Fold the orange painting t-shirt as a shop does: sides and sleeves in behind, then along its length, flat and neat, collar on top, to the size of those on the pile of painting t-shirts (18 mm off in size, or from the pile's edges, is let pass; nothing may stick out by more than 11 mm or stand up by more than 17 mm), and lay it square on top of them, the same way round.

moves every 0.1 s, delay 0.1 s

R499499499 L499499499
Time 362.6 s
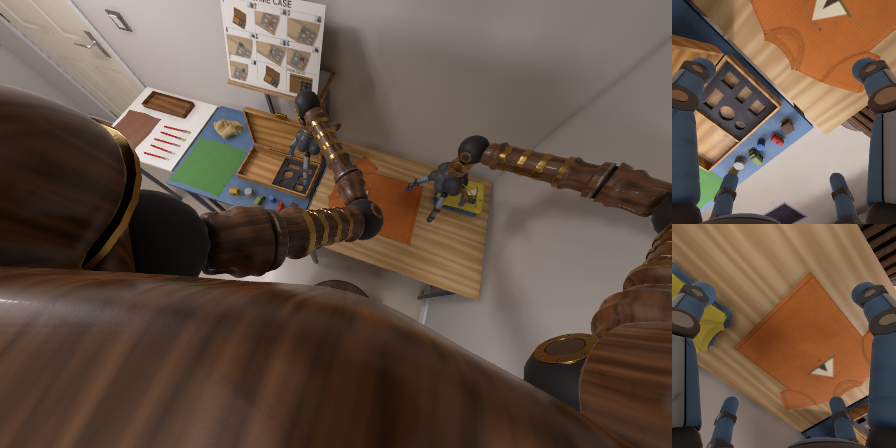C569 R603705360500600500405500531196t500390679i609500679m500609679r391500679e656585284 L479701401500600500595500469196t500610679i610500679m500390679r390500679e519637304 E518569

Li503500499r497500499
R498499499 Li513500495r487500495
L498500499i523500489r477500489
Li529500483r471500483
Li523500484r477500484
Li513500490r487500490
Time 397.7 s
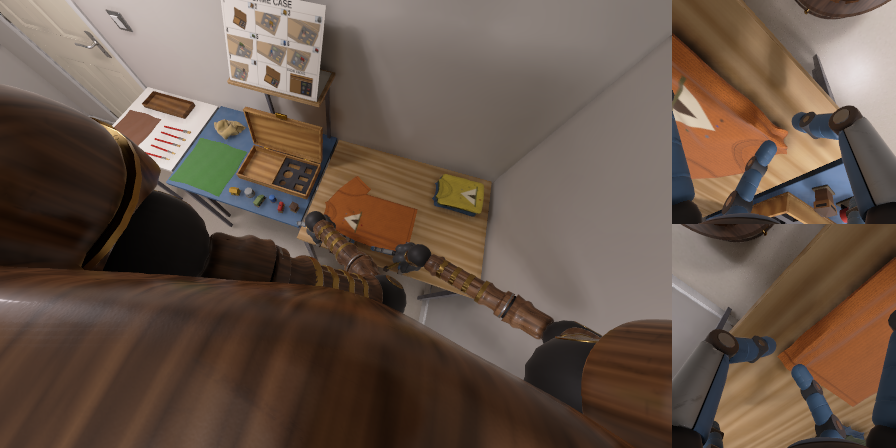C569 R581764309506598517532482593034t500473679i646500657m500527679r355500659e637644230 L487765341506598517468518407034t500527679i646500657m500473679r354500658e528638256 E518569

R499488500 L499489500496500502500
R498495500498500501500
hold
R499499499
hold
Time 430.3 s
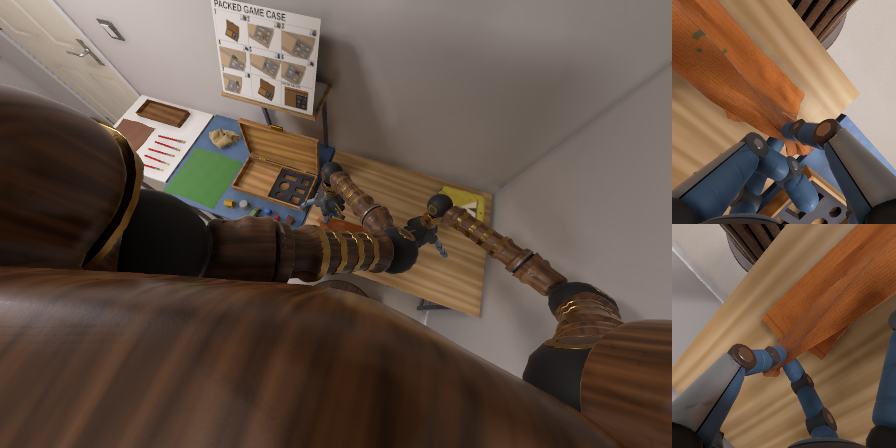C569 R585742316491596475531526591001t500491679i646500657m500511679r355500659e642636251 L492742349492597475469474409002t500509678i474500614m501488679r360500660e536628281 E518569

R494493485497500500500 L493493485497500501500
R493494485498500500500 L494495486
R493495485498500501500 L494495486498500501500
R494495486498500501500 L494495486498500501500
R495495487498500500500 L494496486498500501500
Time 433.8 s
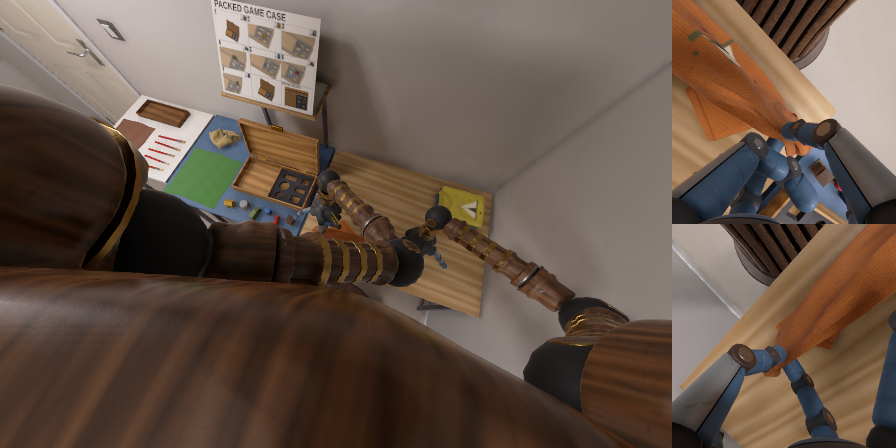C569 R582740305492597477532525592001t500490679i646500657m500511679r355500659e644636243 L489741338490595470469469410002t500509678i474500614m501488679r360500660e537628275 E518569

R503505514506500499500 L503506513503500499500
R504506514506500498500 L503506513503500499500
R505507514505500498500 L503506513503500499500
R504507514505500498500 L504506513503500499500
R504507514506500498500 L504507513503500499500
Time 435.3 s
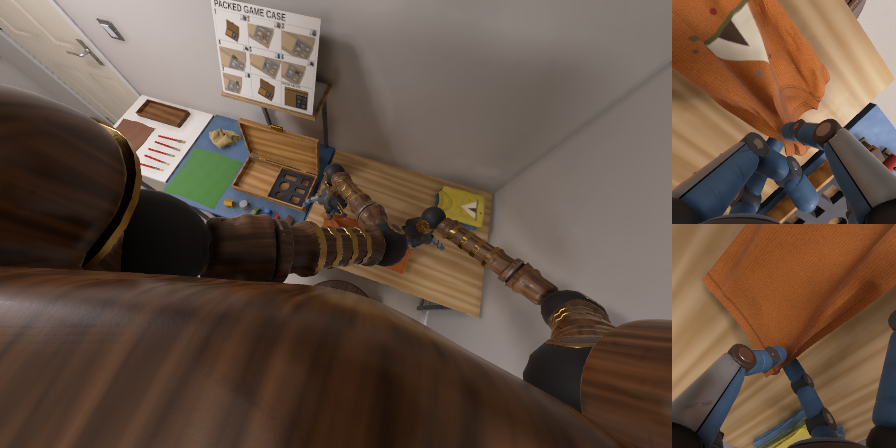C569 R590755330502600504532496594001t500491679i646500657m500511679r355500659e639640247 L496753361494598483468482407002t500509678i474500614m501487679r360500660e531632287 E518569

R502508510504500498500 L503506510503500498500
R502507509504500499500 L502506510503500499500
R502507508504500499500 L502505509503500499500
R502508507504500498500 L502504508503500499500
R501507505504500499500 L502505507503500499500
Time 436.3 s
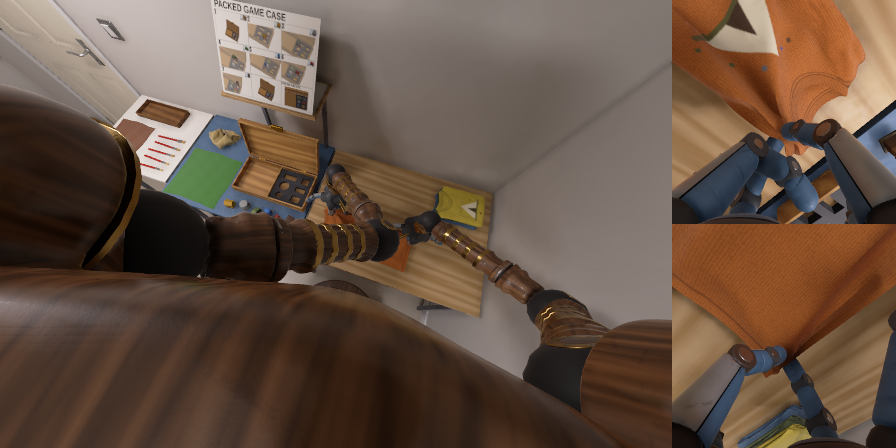C569 R593764339505599516532483593001t500491679i646500657m500511679r355500659e634644247 L500759370497600491467491406002t500509677i474500614m501487679r360500660e527635290 E518569

hold
hold
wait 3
R497503497
R496506494
R495506492
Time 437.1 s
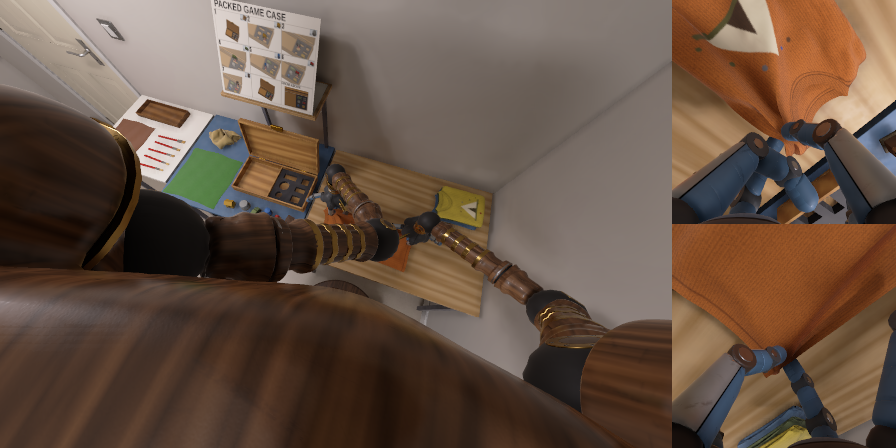C569 R593765338505599516532483593001t500491679i646500657m500511679r355500659e633645247 L499759370497600491467491406002t500509677i474500614m501487679r360500660e527635290 E518569

R495505491
R494504490
R493504489
R492504488
R492504487
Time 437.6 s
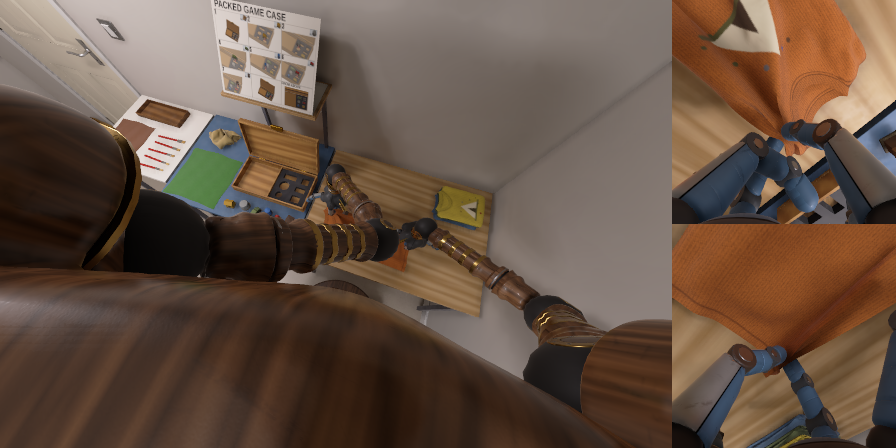C569 R590768333505599516532483593001t500491679i646500657m500511679r355500659e632646244 L500759370497600491467491406002t500509677i474500614m501487679r360500660e527635290 E518569

R493505488e499501498
R493506488
R494506489
R494506490
R495505492
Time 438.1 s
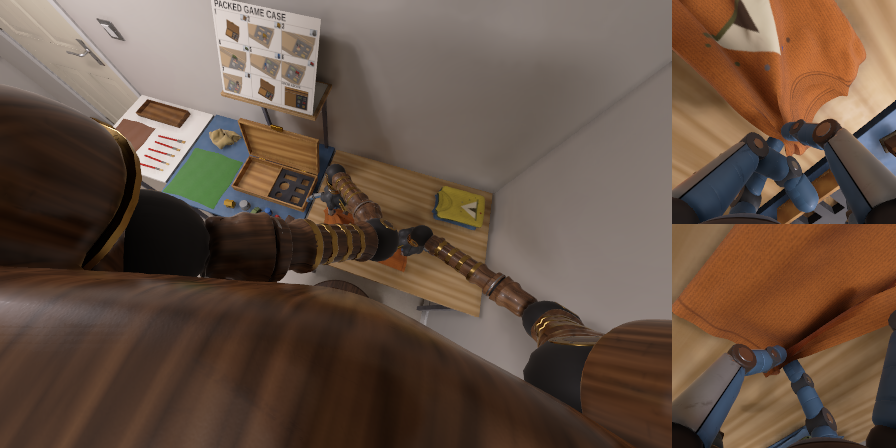C569 R587772327505599516532483593001t500491679i646500657m500511679r355500659e631648241 L500760370497600491467491406002t500509677i474500614m501487679r360500660e527635290 E518569

R496503494
R497501497
R498500499
hold
hold
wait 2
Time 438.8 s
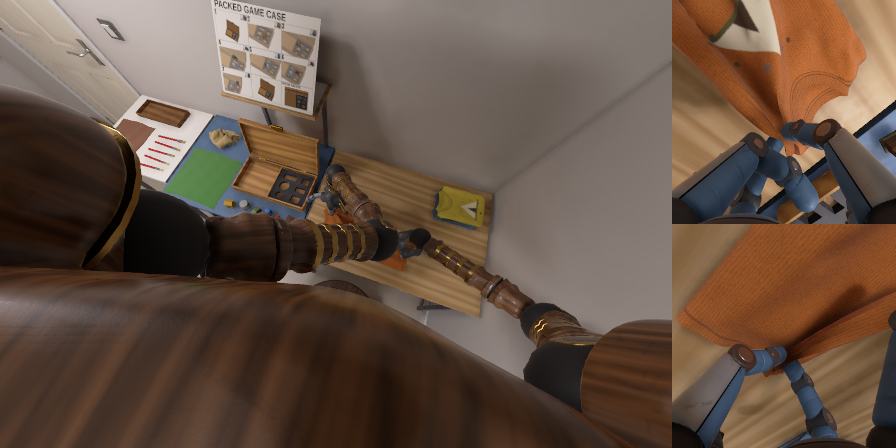C569 R586773325505599516532483593001t500491679i646500657m500511679r355500659e631648240 L500759370497600491467491406002t500509677i474500614m501487679r360500660e527635291 E518569

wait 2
R498498497 L499499498
R497498494 L498498496
R496497492 L497498495
R495497492501500500500 L497498494501500500500
R495497491 L497498494
R495496490 L497498494
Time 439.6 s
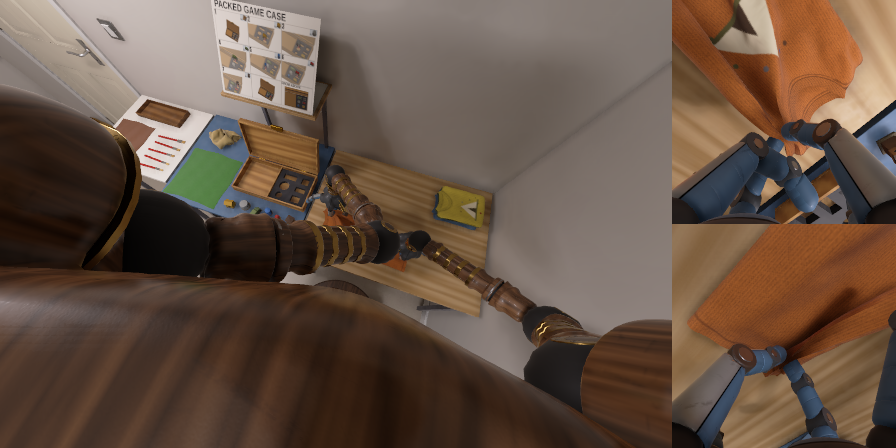C569 R584772322505598517532483593001t500491679i646500657m500511679r355500659e631648238 L499759368497600492467491406002t500509677i474500614m501487679r360500660e528635288 E518569

R495496489500500499500 L497498493e503498498
R494496489501500499500 L497498493501500499500e503497497
R494496489 L496498493
R494496489 L496498492
R495497489 L496498492
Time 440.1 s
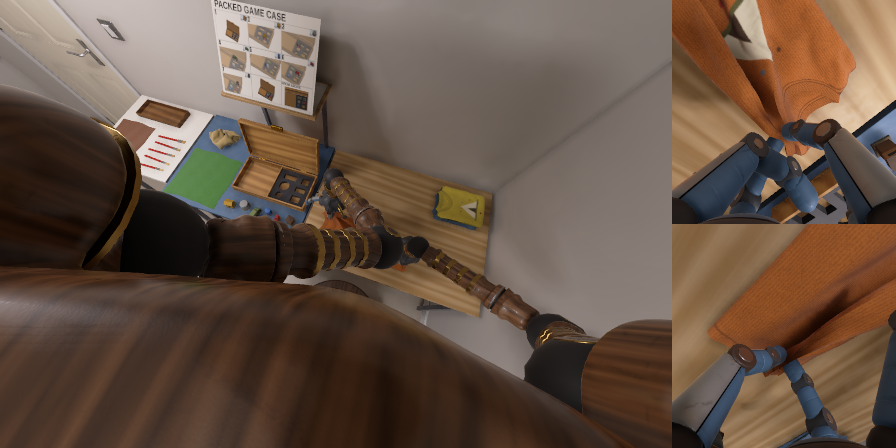C569 R582771317506598518532481593001t500491679i646500657m500511679r355500659e632648233 L498758365498600493467493406002t500509677i474500614m501487679r360500660e529635285 E518569

R495496490 L497498493501500500500
R495496491501500500500 L498498494
R495497491 L497498495
R495498492 L497499495
R496498494 L498499495500500499500
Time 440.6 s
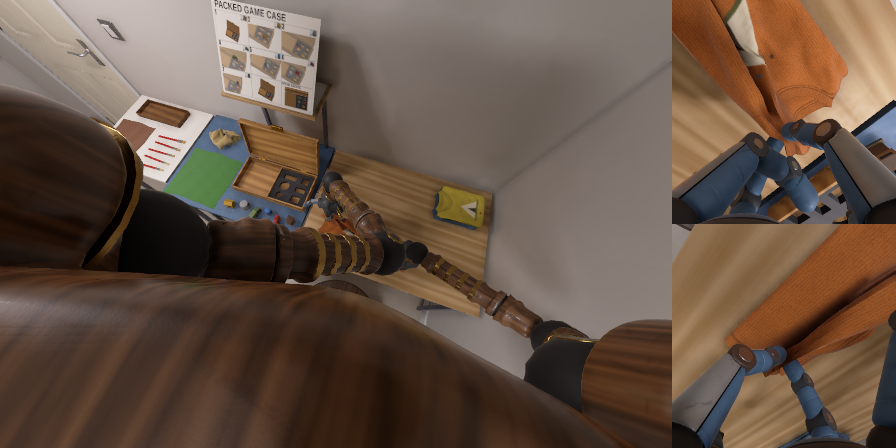C569 R580769312506598519532480593001t500491678i646500657m500511679r355500659e633647230 L497757362498600494467494406002t500509677i474500614m501487679r360500660e530634282 E518569

R498498497500500499500
hold
hold
R499500499
hold
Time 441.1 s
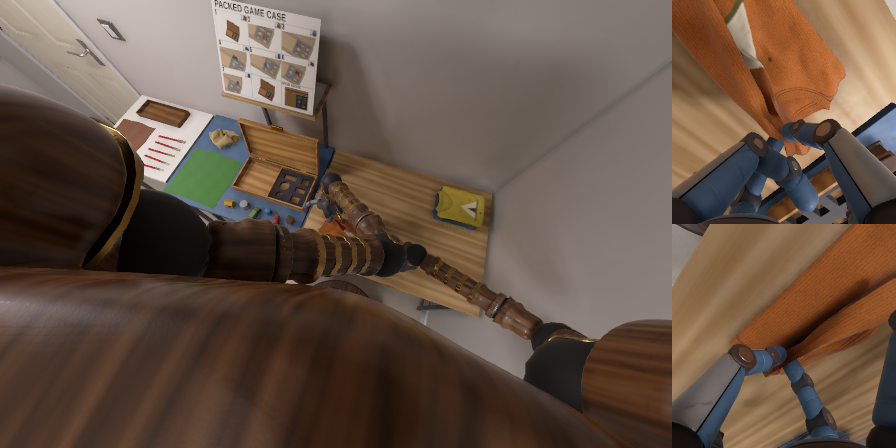C569 R579769310507598519532480593001t500491678i646500657m500511679r355500659e633647229 L497757361499600494467494406002t500509677i474500614m501487679r360500660e531634281 E518569

hold
Rt500497500m500501499
R499498499t500490500m500507499
Rt500483500m500514499
R499498500t500482500m500518500
R499498500t500484500m500518501
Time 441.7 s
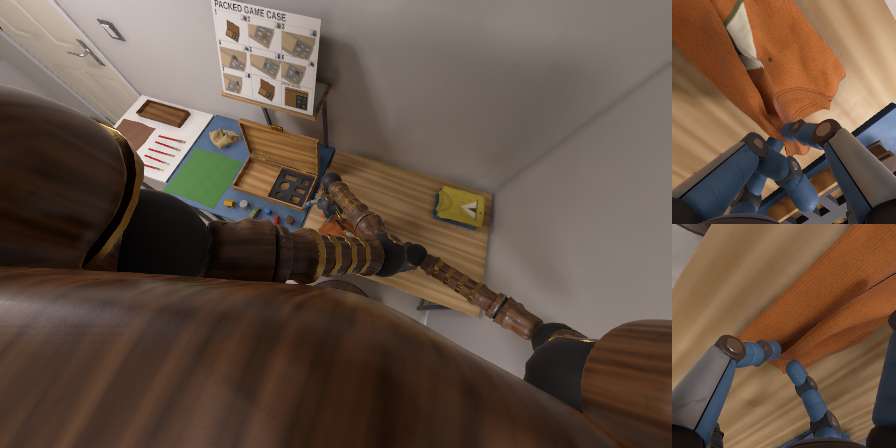C569 R579769310507598519532480593022t500478678i646500657m500520678r355500659e633647229 L497757361499600494467494406002t500509677i474500614m501487679r360500660e531634281 E518569

Rt500487500m500515501
R499498499
R499497499
R500496500499500500500
R502495500498500501500
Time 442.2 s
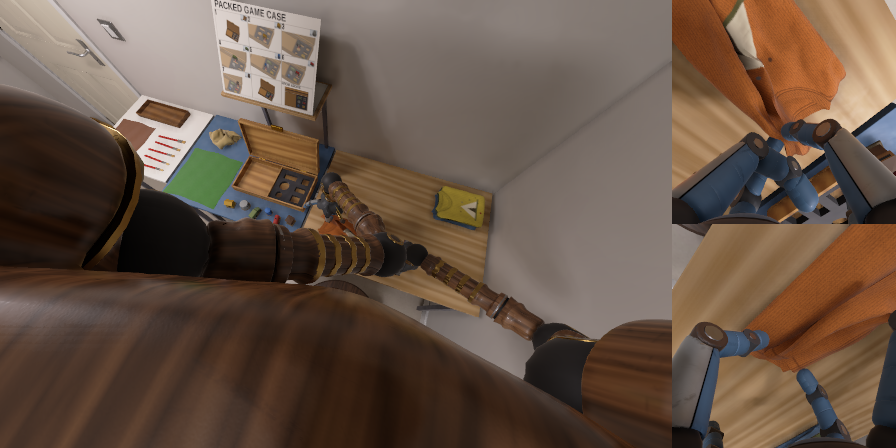C569 R579768310507598519532480593056t500462678i646500657m500537679r355500659e634647229 L497757361499600494467494406002t500509677i474500614m501487679r360500660e531634281 E518569

R504493500497500501500
R505492501497500501500
R506491501496500501500
R507491500496500501500
R507490501496500502500
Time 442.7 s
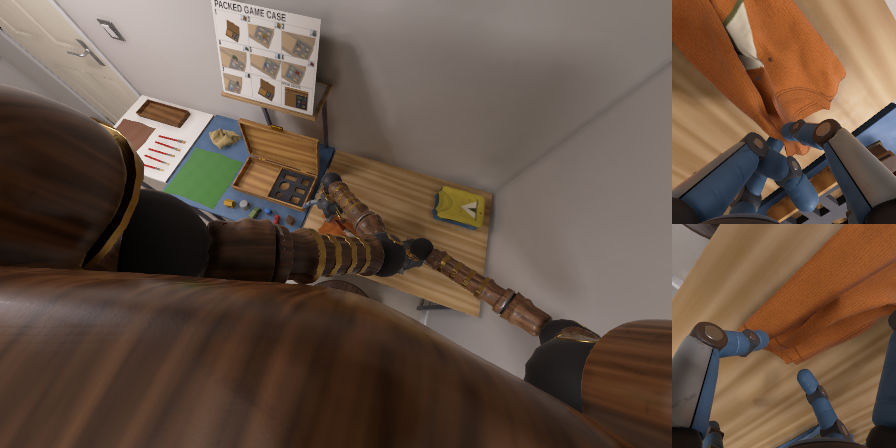C569 R582764311505599513532487594056t500462678i646500657m500537679r355500659e636644231 L496757361499600494467494406002t500509677i474500614m501487679r360500660e530634281 E518569

R506489501495500502500
R507489501495500501500
R506491500495500501500
R505491501496500501500
R505492501496500501500
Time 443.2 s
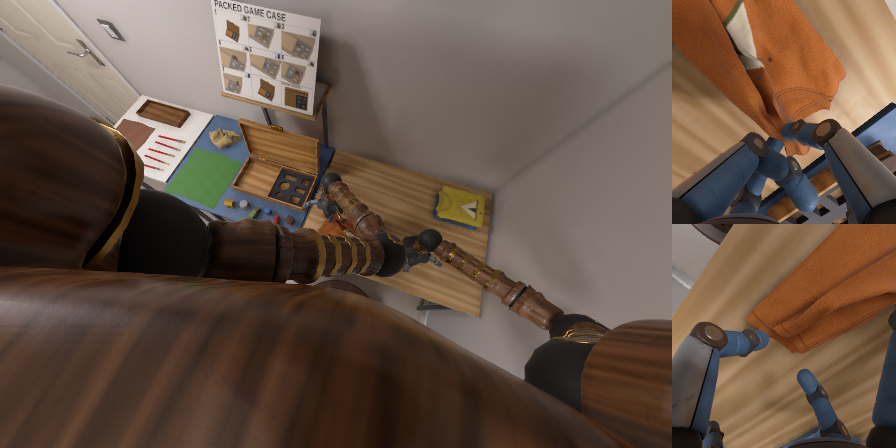C569 R586759311502600504532496595056t500462678i646500657m500537679r355500659e640641234 L496757361499600494467494406002t500509677i474500614m501487679r360500660e530634281 E518569

R504493500497500501500
R503494500498500501500
R501496499
R500498499499500500500
hold
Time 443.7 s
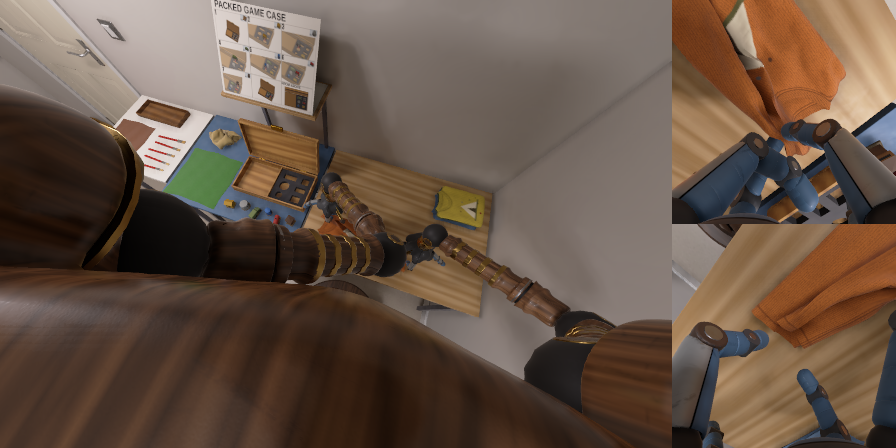C569 R588756311500600500532500595056t500462678i646500657m500537679r355500659e642639236 L496757361499600494467494406002t500509677i474500614m501487679r360500660e530634281 E518569

hold
Ri504500496
Ri495500504
Ri489500509
hold
Ri489500508
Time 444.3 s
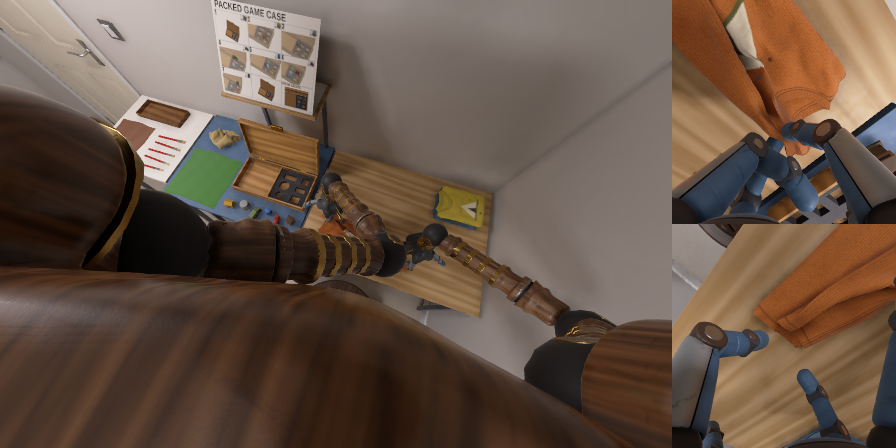C569 R588756311500600499532501595056t500462678i640500662m500537679r355500659e642639236 L496757361499600494467494406002t500509677i474500614m501487679r360500660e530634281 E518569

Ri488500508
Ri488500508
Ri488500507
Ri488500507
Ri488500506
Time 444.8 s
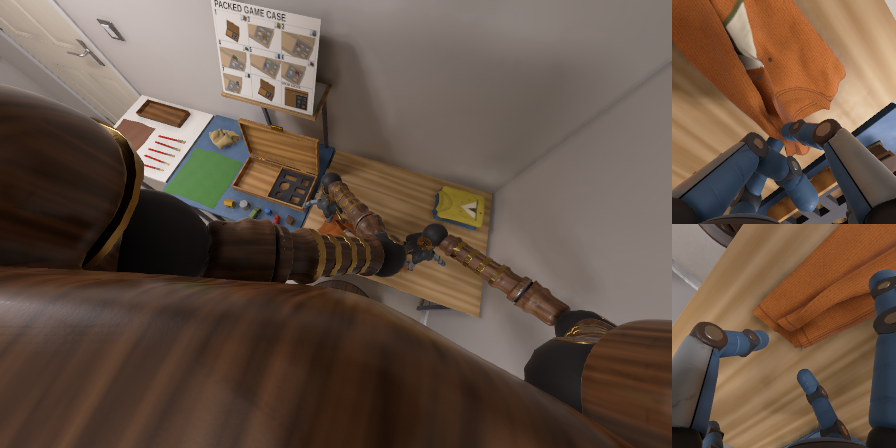C569 R588756311500600499532501595056t500462678i623500674m500537679r355500659e642639236 L496757361499600494467494406002t500509677i474500614m501487679r360500660e530634281 E518569

Ri487500506
Ri487500505
Ri487500505
R499500501499500500500i487500504
R499500502i487500504
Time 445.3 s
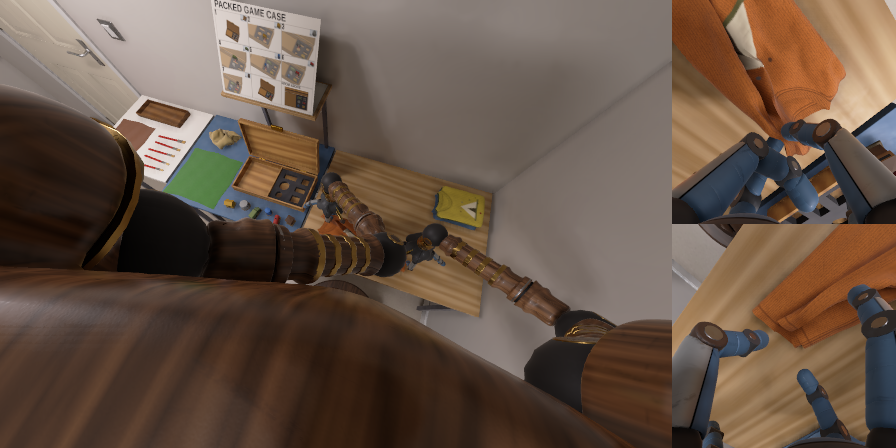C569 R589756311500600499532501595056t500462678i604500682m500537679r355500659e642639236 L496757361499600494467494406002t500509677i474500614m501487679r360500660e530634281 E518569

R499500503498500501500i487500503
R499500503i487500503
R499501502498500500500i486500502e500500510
R499501503498500500500i486500502
R499500504497500501500i486500501
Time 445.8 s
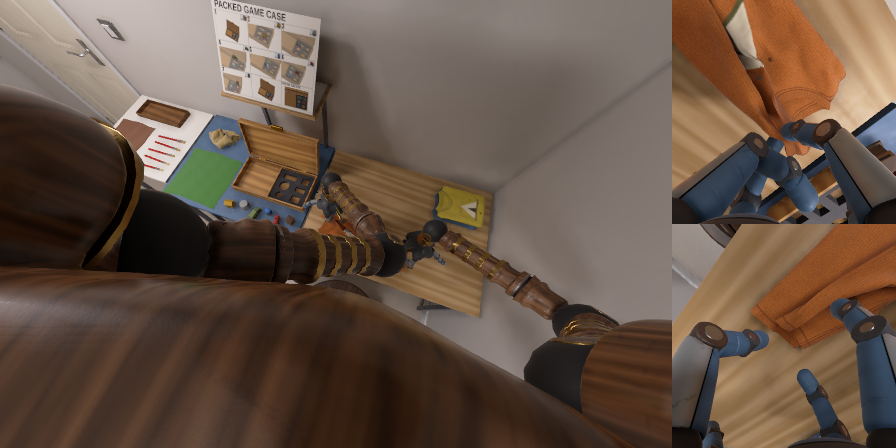C569 R589756313499600495532505595056t500462678i583500687m500537679r355500659e642638239 L496757361499600494467494406002t500509677i474500614m501487679r360500660e530634281 E518569

R500500504497500501500i486500501
R500501503497500501500i486500500
R499501504497500501500i486500500
R499501504497501501500i487500499
R499501505497500501500i487500499
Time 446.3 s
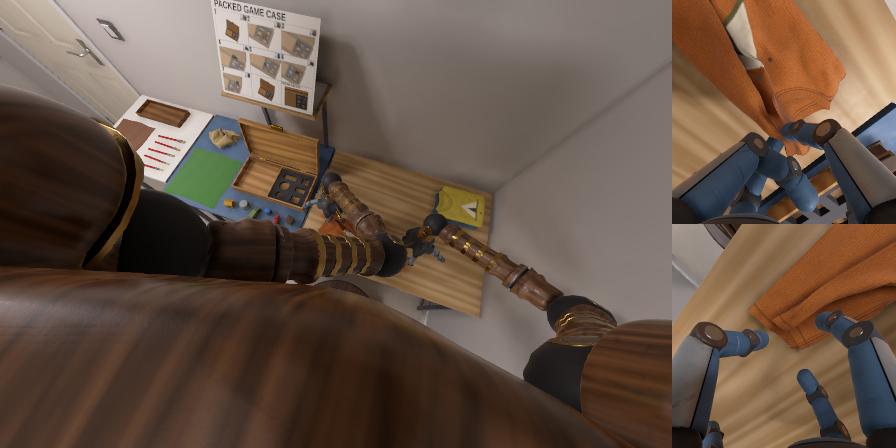C569 R589757315497599490532511594056t500462678i562500688m500537679r355500659e641639244 L496757360499600494467494406002t500509677i474500614m501487679r360500660e531634281 E518569

R500501505497500501500i487500498
R500501505497500501500i487500498
R500502505497500501500i487500497
R499502505496500501500i487500497
R500501506496500501500i487500496
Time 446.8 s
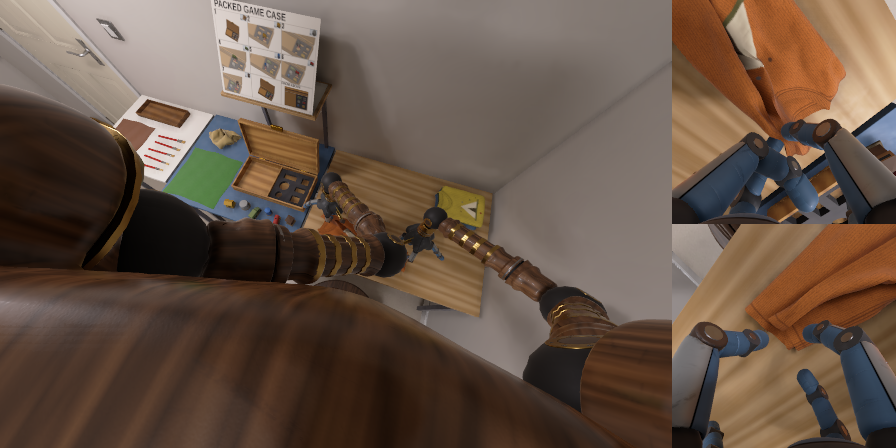C569 R589759318495598483532518593056t500462678i543500685m500537679r355500659e638640249 L496757360499600494467494406002t500509677i474500614m501487679r360500660e531634281 E518569

R499501506497500501500i487500496
R499501505497500501500i488500496
R500502505496500501500i488500495
R500502506496500501500i488500495
R499501506496500501500i488500494
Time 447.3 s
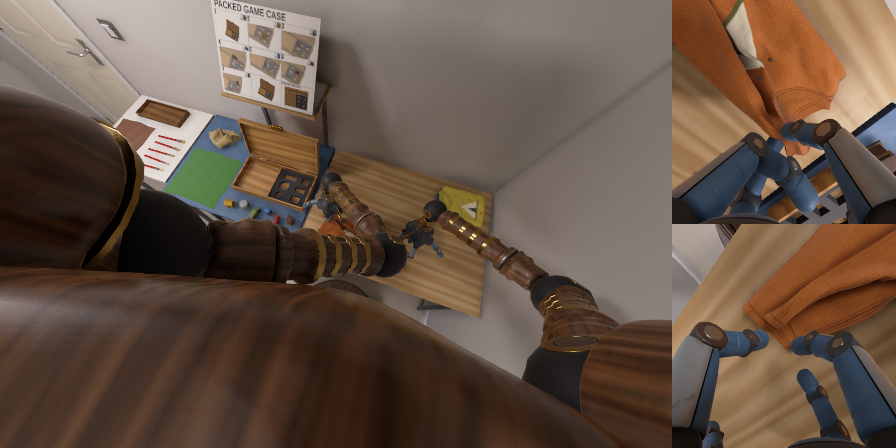C569 R590760321492597476532525591056t500462678i524500678m500537679r355500659e635640256 L496757360499600494467494406002t500509677i474500614m501487679r360500660e531634281 E518569

R499501506496500501500i489500494
R500502506496500501500i489500494
R500502506497500501500i489500493
R500501505497500501500i489500493
R500501505496500501500i490500492
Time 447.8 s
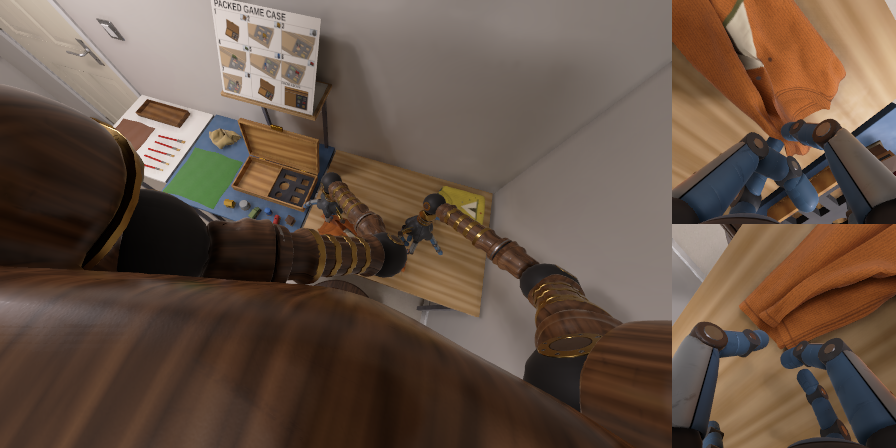C569 R590761324490594469531533589056t500462678i506500669m500537679r355500659e631641263 L496757360499600494467494406002t500509677i474500614m501487679r360500660e531634280 E518569

R499501505496500501500i490500492
R500501506497500501500i491500492
R499501505497500501500i491500492
R499502505497500501500i491500491
R499502505496500501500i492500491
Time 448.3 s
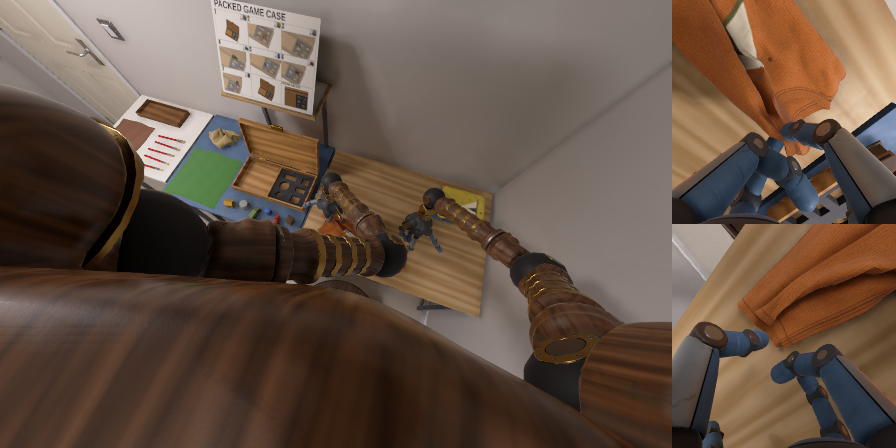C569 R590762327487592462530540586056t500462678i492500657m500537679r355500659e627641270 L496757360499600494467494406002t500509677i474500614m501487679r360500660e531634280 E518569

R500501505497500500500i492500491
R500501504497500500500i492500491
R500501504497500501500i493500490
R499501504497500501500i493500490
R499500504498500501500i494500490
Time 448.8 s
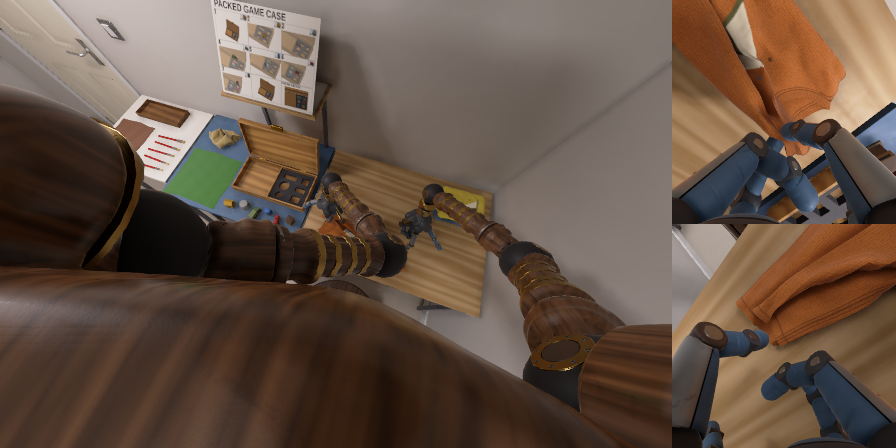C569 R590763330486588456529547584056t500462678i480500642m500537679r355500659e622641277 L496757360499600494467494406002t500509677i474500614m501487679r360500660e531634280 E518569

R499500504498500501500i494500490
R499501503497500500500i496500491
R499501503497500500500i497500493
R499500503i499500494
R499500503499500501500i499500495
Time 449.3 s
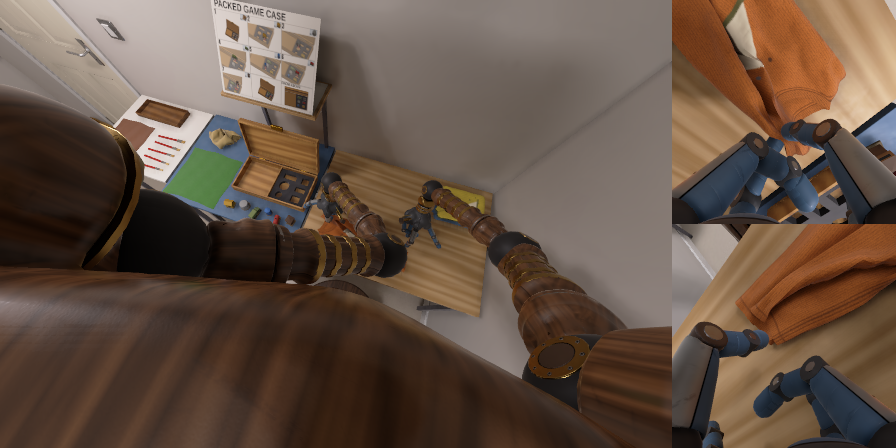C569 R591764332484586451529551581056t500462678i473500629m500537679r355500659e616641284 L496757360499600494467494406002t500509677i474500614m501487679r360500660e531634280 E518569

R500500502498500501500i500500496
R500500501i500500496
R499499501i500500496
Ri500500496
Ri500500496
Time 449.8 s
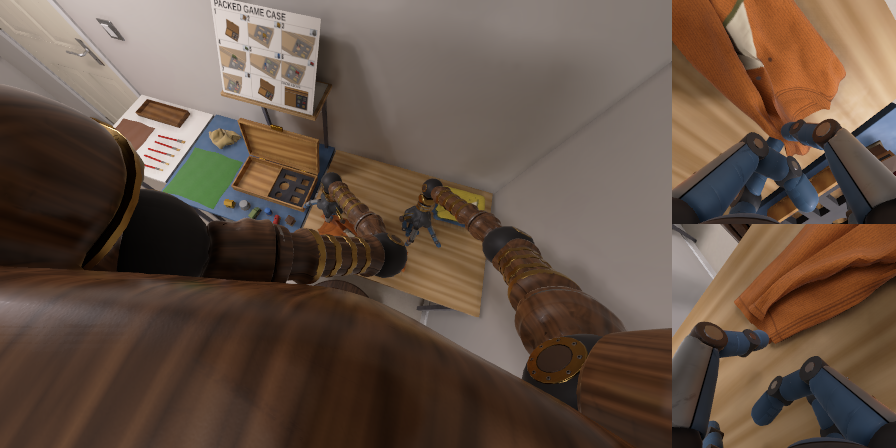C569 R591765333483585449528553580056t500462678i473500622m500537679r355500659e613640287 L497757360499600494467494406002t500509677i474500614m501487679r360500660e531634280 E518569

Ri501500496
R498499498i501500496
R495500496i501500496
R492500493i501500496
R489501491
R487502490e498501500
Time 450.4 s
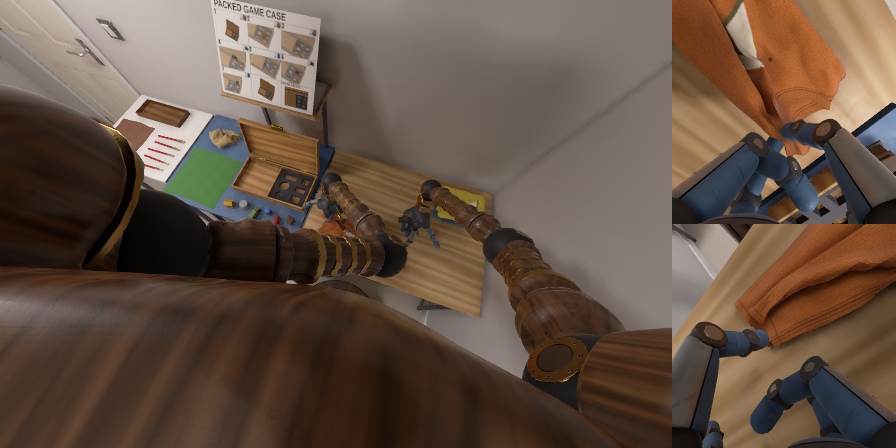C569 R589765332483585450528553580056t500462678i474500615m500537679r355500659e613641286 L497757360499600494467494406002t500509677i474500614m501487679r360500660e531634280 E518569

R485502489e498501500
R485501489e498504497
R485502488e498506495
R487502489e498505496
R488501490e498505498
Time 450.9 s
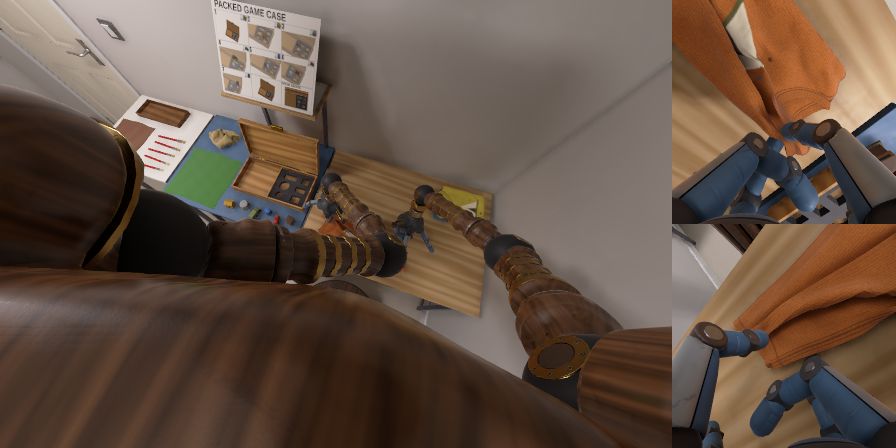C569 R582767327484585450528553580056t500462678i474500614m500537679r355500659e614643282 L497757360499600494467494406002t500509677i474500614m501487679r360500660e531634280 E518569

R490501492
R494502494
R497503496
R498504497
R498505496
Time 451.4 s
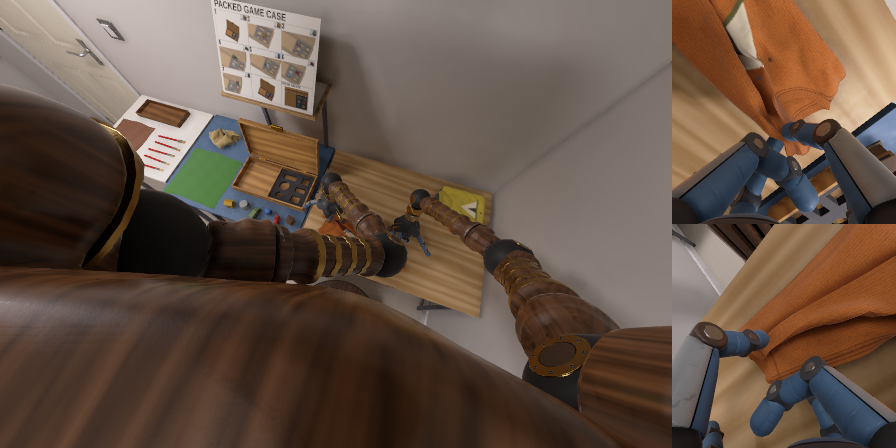C569 R578768323483585450528553580056t500462678i474500614m500537679r355500659e614645280 L497757360499600494467494406002t500509677i474500614m501487679r360500660e531634280 E518569

R498505496
R498504497
hold
hold
R499499499
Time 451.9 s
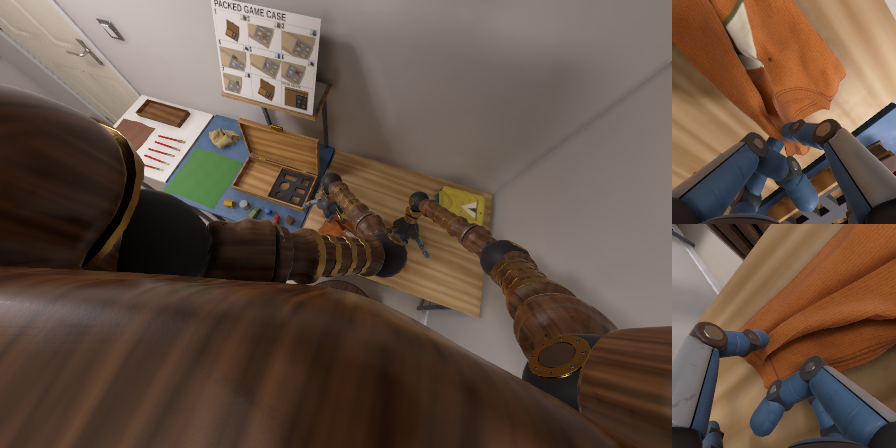C569 R578771322483585450528553580056t500462678i474500614m500537679r355500659e612646279 L497757360499600494467494406002t500509677i474500614m501487679r360500660e531634280 E518569

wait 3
R499500499
hold
R499501499
hold
R499500499
R499500499
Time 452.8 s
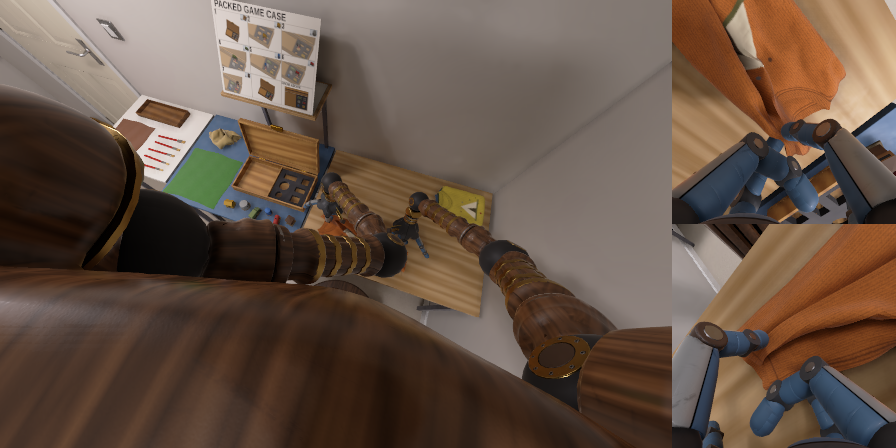C569 R578772322483585450528553580056t500462678i474500614m500537678r355500659e612646280 L497757360499600494467494406002t500509677i474500614m501487679r360500660e531634280 E518569

R499501499
hold
R499500499
hold
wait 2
R499500501
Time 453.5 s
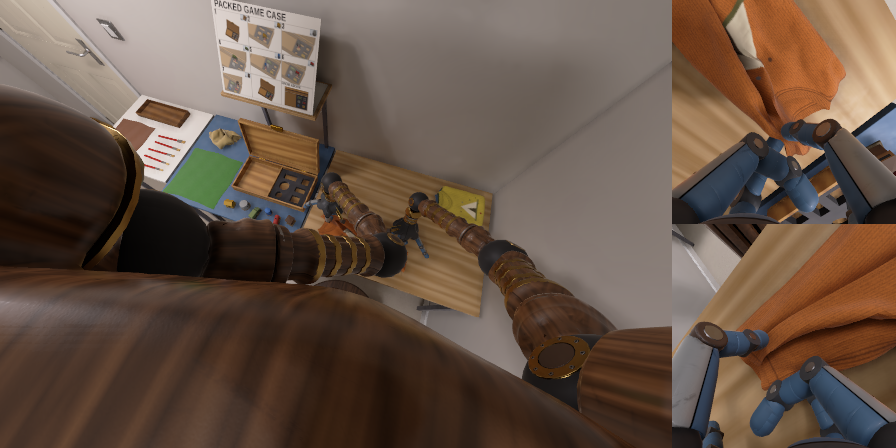C569 R578772322483585450528553580055t500462678i474500614m500536678r355500659e611646280 L497757360499600494467494406002t500509677i474500614m501487679r360500660e531634280 E518569

R500500503
R501500504
R502500505
R502500506
R502500507
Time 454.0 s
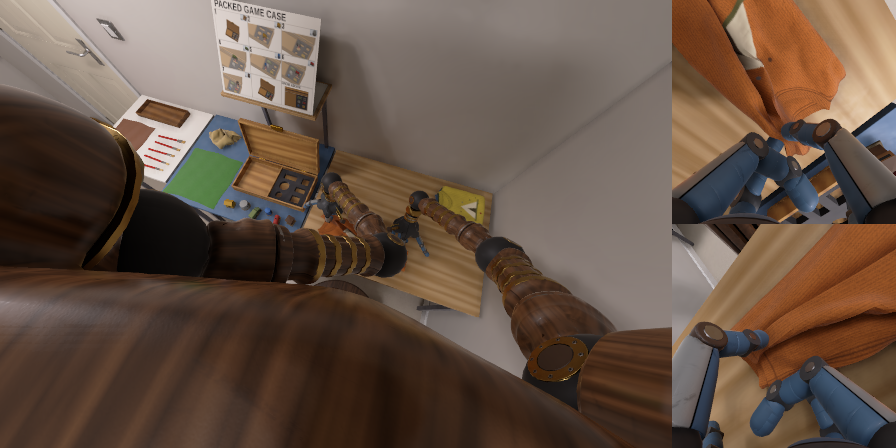C569 R579773324483585449528553580054t500462678i474500614m500535678r355500659e610646282 L497757360499600494467494406002t500509677i474500614m501487679r360500660e531634280 E518569

R502500508
R502500508
R503500508
R503500508
R502500508
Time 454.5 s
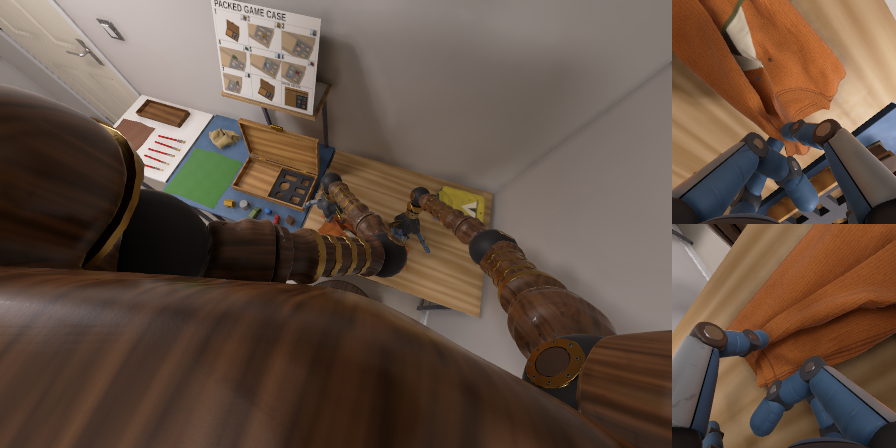C569 R581773329483585449528553580052t500462678i474500614m500533677r355500659e606645287 L497757360499600494467494406002t500509677i474500614m501487679r360500660e531634280 E518569

R502500508
R503500509500499499500
R503500508
R502500507500500500500
R502499507
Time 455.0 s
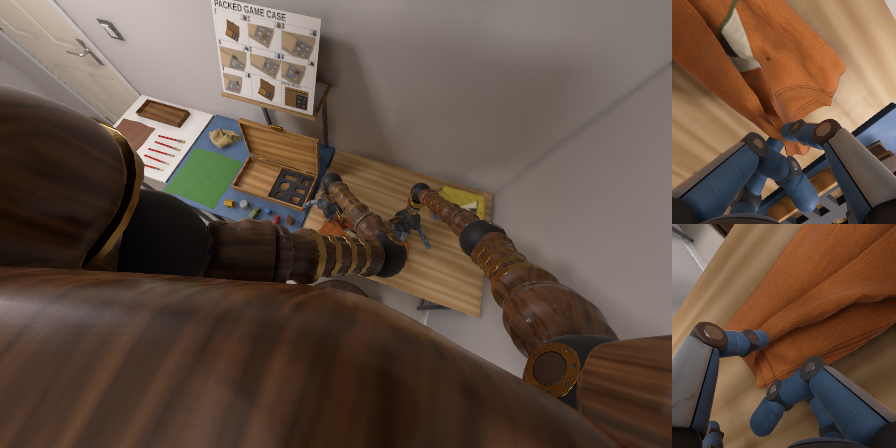C569 R582774334484584449528554580050t500462678i474500614m500532676r355500659e599643293 L497757360499600494467494406002t500509677i474500614m501487679r360500660e531634280 E518569

R502499506
R502500505
R501500504
R500499503
hold
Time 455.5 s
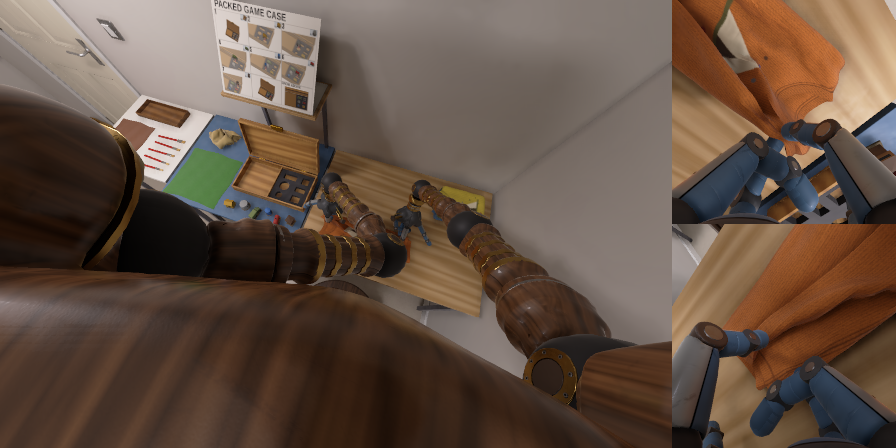C569 R584774338483584449528554580049t500462678i474500614m500530676r355500659e591642299 L497757360499600494467494406002t500509677i474500614m501487679r360500660e531634280 E518569

hold
hold
hold
Rt500494500
R499498497t500485502
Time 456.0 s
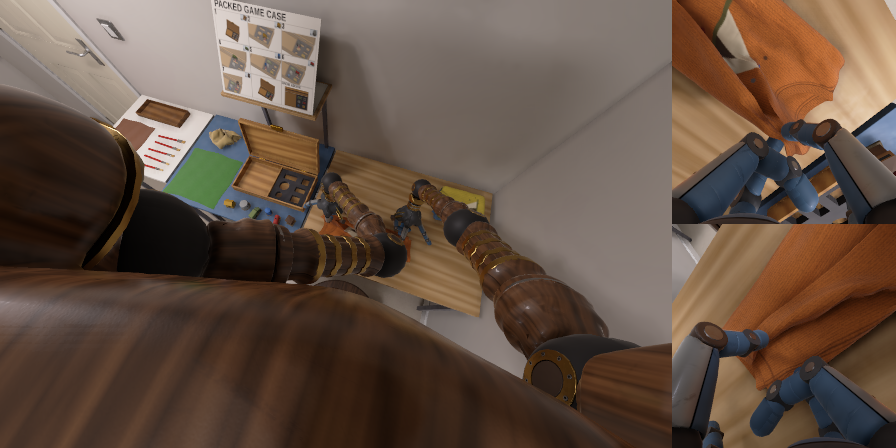C569 R584774339484585449528553580049t500462678i474500614m500530676r355500659e589641300 L497757360499600494467494406002t500509677i474500614m500487679r360500660e531634280 E518569

Rt500481503
Rt500480503
Rt500482501
Rt500484499
Rt500486498
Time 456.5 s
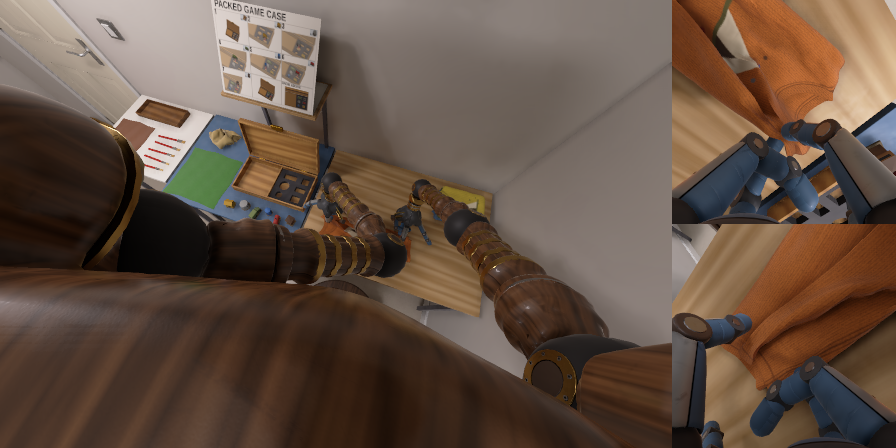C569 R584774339484585449528553580077t500433682i474500614m500530676r355500659e589641300 L497757360499600494467494406002t500509677i474500614m501487679r360500660e531634280 E518569

Rt500486498
Rt500489498
Rt500493499
hold
hold
R498493495 L499500500
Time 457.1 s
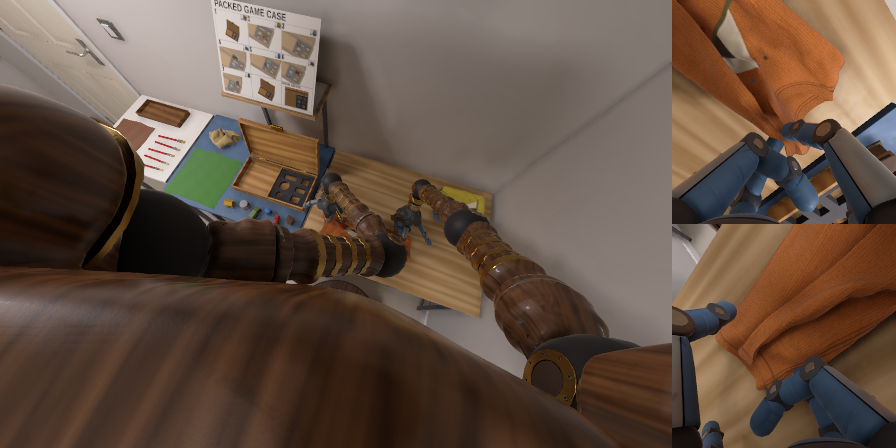C569 R584774339484585449528553580095t500416679i474500614m500530676r355500659e589641300 L497757360499600494467494406002t500509677i474500614m500487679r360500660e531634280 E518569

R497488493501500500500 L499500501
R498488493502500500500 L500500502
R499492495503500499500 L501501503
R498495496505501498500 L500501503
R497498496508501497500 L500502504
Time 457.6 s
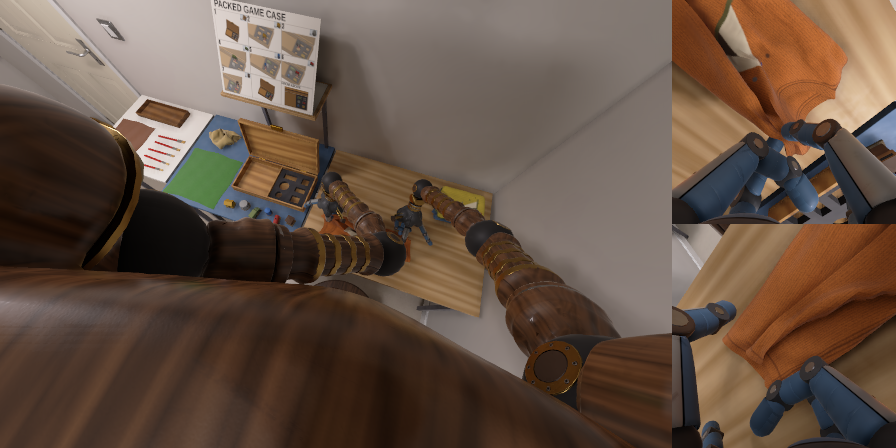C569 R583770337485586452528550582102t500416679i474500614m500537678r355500658e604642291 L497758361499600494467494406002t500509677i474500614m501487679r360500660e530635281 E518569

R497499495510500497500 L500502504501500500500
R498499495512500496500 L500502505
R499500495513500496500e523502473 L501501505
R498500496513500496500 L501502505
R498501496513500496500 L500502505
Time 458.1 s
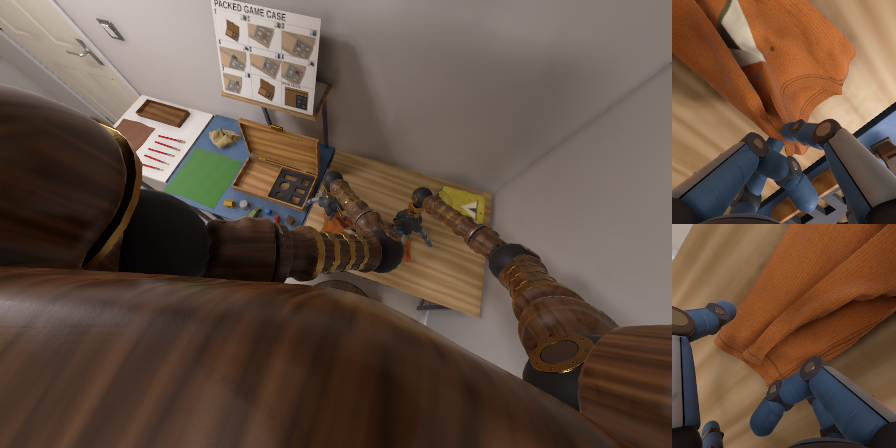C569 R583771336491595470531531590102t500416679i474500614m500537679r355500658e618645275 L498759364498600495467495406002t500509677i474500614m501487679r360500660e529635283 E518569

R497502496513500496500 L500502505
R497502497512500496500 L500502504
R498503497511500496500 L500502503
R498504497510500497500 L500501503
R498504498507500498500 L501500503
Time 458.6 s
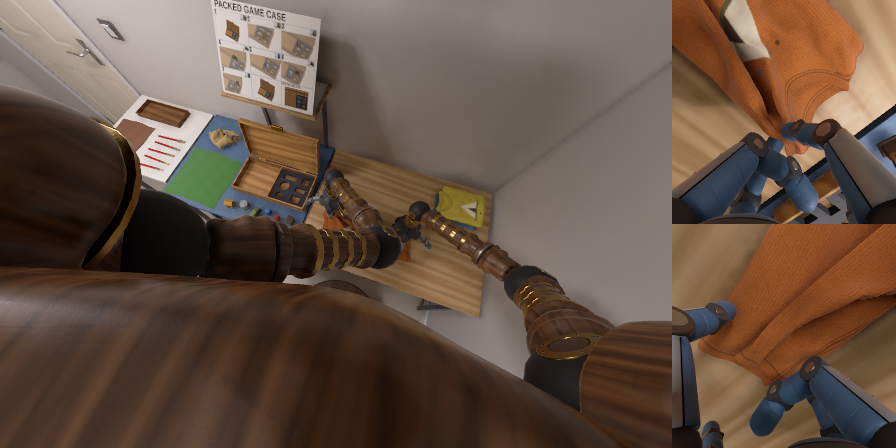C569 R583772335498600493533507594102t500416679i474500614m500537679r355500658e625647262 L498760367498600495467494406002t500509677i474500614m501487679r360500660e528636286 E518569

R499502498504500499500 L500500502
R499501499
L499500500
hold
hold
